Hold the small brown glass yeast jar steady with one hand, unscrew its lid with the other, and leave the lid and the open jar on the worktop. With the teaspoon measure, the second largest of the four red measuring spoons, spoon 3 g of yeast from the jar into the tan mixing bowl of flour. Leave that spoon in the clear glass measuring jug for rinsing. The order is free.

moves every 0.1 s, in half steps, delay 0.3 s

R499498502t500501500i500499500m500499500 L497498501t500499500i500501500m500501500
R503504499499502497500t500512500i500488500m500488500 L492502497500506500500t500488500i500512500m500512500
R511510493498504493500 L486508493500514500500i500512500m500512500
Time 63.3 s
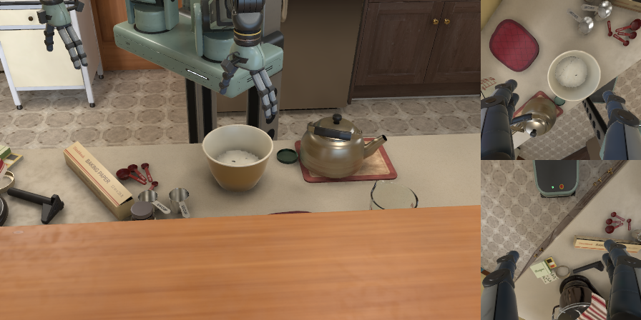C537 R379650561500600500576500436126t500425646i512574647m488574647e386599583 L504650504500600500424500564126t500575645i512426647m488426647e500599527

R525526484498510482500t500510499i500490499m500490499 L468522482498534499500t500490500i500511500m500511500
R541542470498516470500t500507499i500490499m500490499 L449536471499554497500t500493500i500511500m500511500
R560562458499524457500t500506500i500489500m500489500 L426554458497578497500t500494500i500511500m500511500
R574580448498532446500t500506500i500488500m500488500 L407568447497598497500t500494500i500511500m500511500
R587590442502540437500t500506500i500495500m500495500 L394578440497610497500t500494500i500510500m500510500
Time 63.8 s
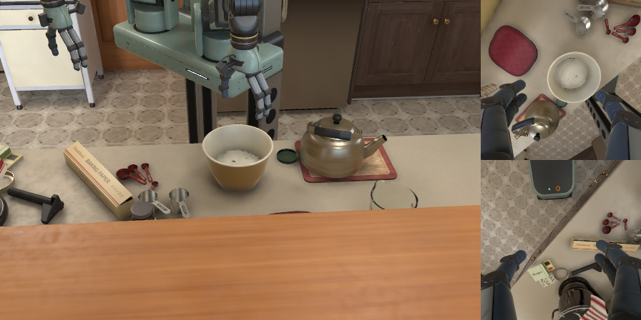C537 R382652559505600499574496433105t500438646i512560647m488560647e386600582 L502652502500600500431500572106t500562646i512439647m488439647e499600526

R592596440506546432500t500507500i500496500m500496500 L389582438497616497500t500493500i500504500m500504500
R593596438511548429500t500504500i500499500m500499500 L387582437497620497500t500492500i500504500m500504500
R592596440515552429500t500505501i500491500m500491500 L387582435498620495500t500499500i500501500m500501500
R590594439520554428500t500503500i500499500m500499500 L387582435498620495500t500494500i500509499m500509499
R589594443526554429500t500504500i500497500m500497500 L387584435496620494500t500497500i500501500m500501500
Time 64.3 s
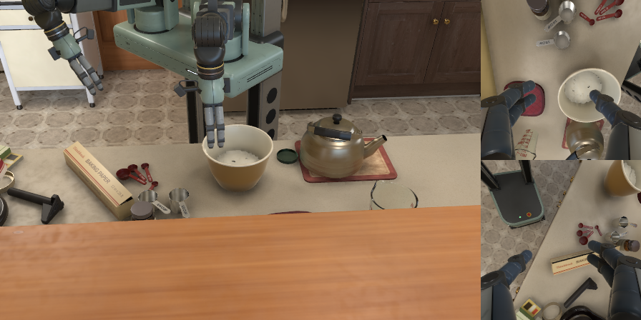C537 R399668548541591494550472418084t500448646i512549647m488549647e382616576 L483666491502600497492503600083t500552646i512453647m488453647e484611518

R586590444530554430500t500502499i500503500m500503500 L387584437496622494500t500498500i500501500m500501500
R584588445534554431500i500502500m500502500 L387582437496622494500t500498499i500497500m500497500
R578582450534550436500 L394578440498614495500
R570574455531546443500 L405570446498602495500
R557558467527536455500 L424556457498582495500
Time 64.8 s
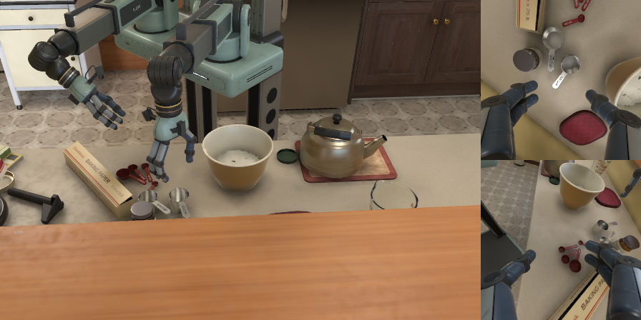C537 R417687536576564485503474403076t500452645i512546647m488546647e379644569 L460683478502600494569503572074t500548646i512457647m488457647e465625507

R541542476521526467500 L443540471497560497500
R524524487512516479500 L466524483499538497500
L482510491
hold
hold
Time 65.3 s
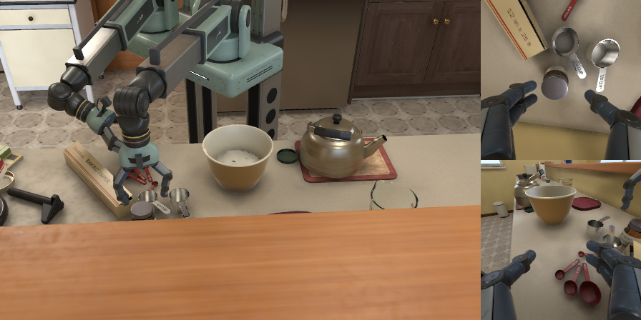C537 R430699528588540473472498404077t500452645i512547647m488547647e383669568 L444696469502600492598500519073t500546645i512455647m488455647e450636498

hold
hold
hold
L499496502
R499496502
L499494502
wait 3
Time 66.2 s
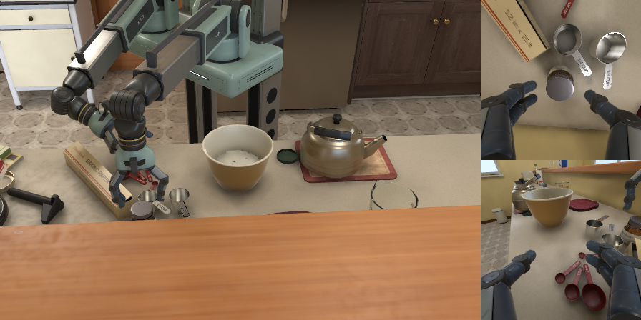C537 R431700527588537472470500405077t500452645i512547647m488547647e384672568 L442697468501600492599500514073t500546645i512455647m488455647e448637497

R500498500 L499500502
L500508500
L500518500
L499538497
L499554496
L499560496
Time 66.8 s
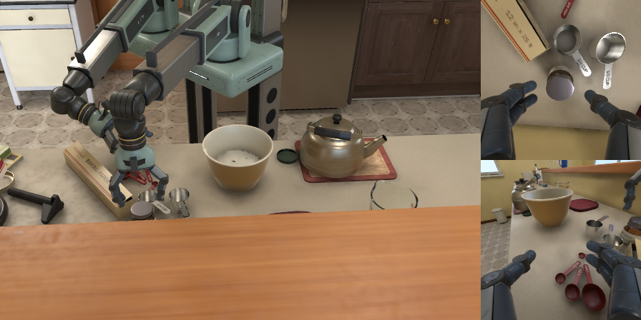C537 R431700527588537472470500405077t500452645i512547647m488547647e384672568 L442697468501600492599500514073t500546645i512455647m488455647e448637497

L499556496
L501542498
L501526498t500495500i500505500m500505500
L500514500
L500504500t500495500i500505500m500505500
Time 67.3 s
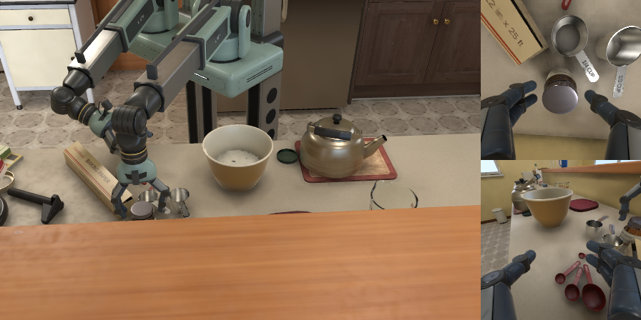C537 R431700527588537472470500405077t500452645i512547647m488547647e384672568 L442706467502600492599500514073t500546645i512455647m488455647e448646496

Lt500495500i500505500m500505500
Lt500495500i500505500m500505500
Lt500495500i500505500m500505500
Lt500495500i500505500m500505500
Lt500495500i500505500m500505500
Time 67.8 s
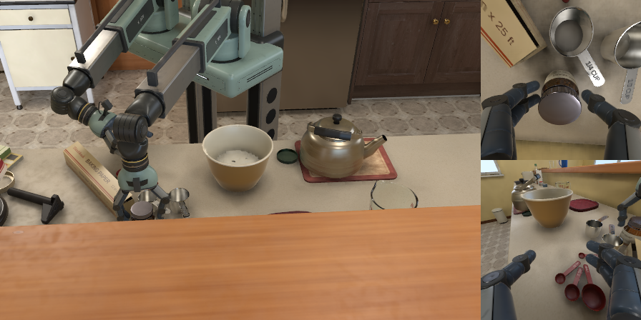C537 R431700527588537472470500405077t500452645i512547647m488547647e384672568 L442710467501600492599500514062t500540645i512461647m488461647e448649496

Lt500499500i500505500m500499500
Lt500495499m500504499
Lt500482495i500513497m500514497
Lt500471490i500521494m500523494
Lt500468488i500525492m500526493
L499490502t500468488i500525493m500526493
L499482502
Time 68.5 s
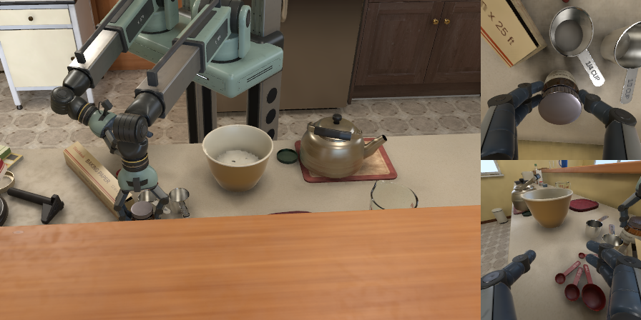C537 R431700527588537472470500405077t500452645i512547647m488547647e384672568 L443710467501600492599500514049t500533645i512468646m488466646e448649496

L499464502t500468489m500526493
L499450502
L501436509500504500500
L503432516500510500500t500473489i500523493m500527492
L507438534500520500500
L512452555500532500500
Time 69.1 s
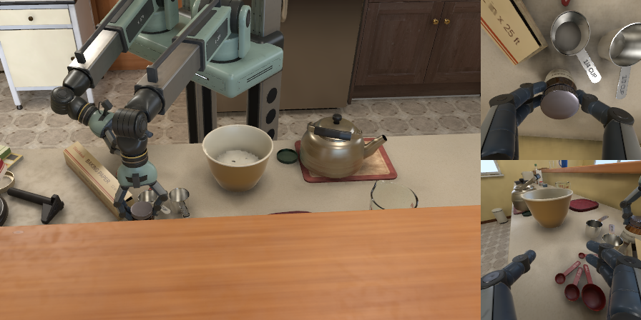C537 R431700527588537472470500405077t500452645i512547647m488547647e384672568 L442706467501600492599500514039t500527644i512472646m488469646e448645496

L517468581500546500500
L522482597502556501500
L524492609502564501500
L525496613503568499500
L526498616501568498500
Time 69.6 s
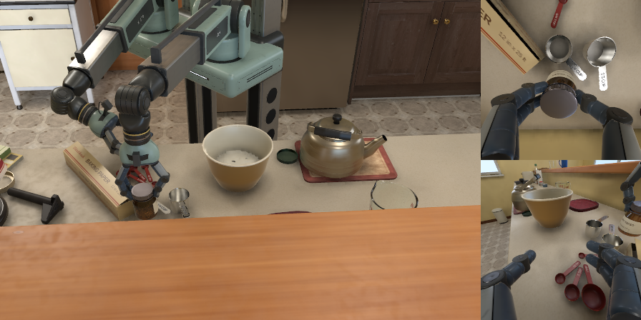C537 R431700527588537472470500405077t500452645i512547647m488547647e384672568 L444696474500600491600500499039t500527644i512473646m488470646e451637504

L526498616500568500500
L526498616500568500500
L525498613500568500500
L523504606500564500500
L520514592500556500500
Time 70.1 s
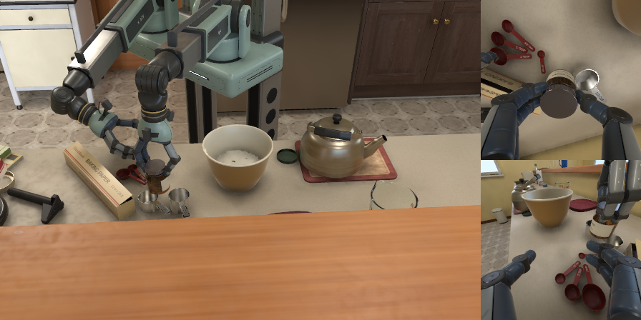C537 R431700527588537472470500405077t500452645i512547647m488547647e384672568 L449695496497600492589500455039t500527644i512473646m488470646e458636525

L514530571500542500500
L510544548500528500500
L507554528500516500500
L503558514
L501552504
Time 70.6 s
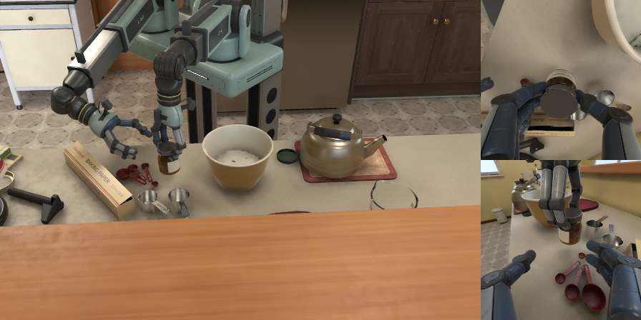C537 R431700527588537472470500405077t500452645i512547647m488547647e384672568 L454697516493600494563499422039t500527644i512473646m488470646e464639544

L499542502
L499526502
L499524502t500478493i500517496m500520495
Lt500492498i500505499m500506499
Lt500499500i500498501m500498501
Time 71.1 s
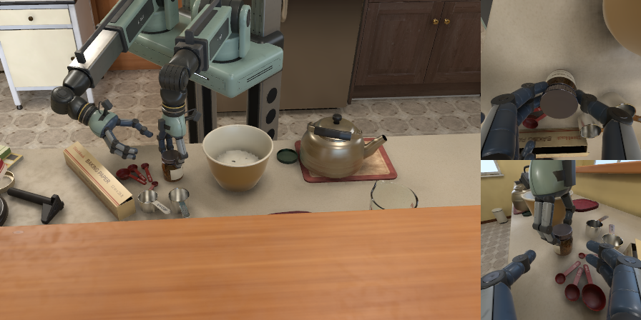C537 R431700527588537472470500405077t500452645i512547647m488547647e384672568 L455707520493600494557499418039t500527644i512473645m488470646e465646548

Lt500501500i500496501m500496501
Lt500503500i500495501m500495501
Lt500512500i500485500m500487500
Lt500514501i500483500m500485500
Lt500512501i500488500m500491500
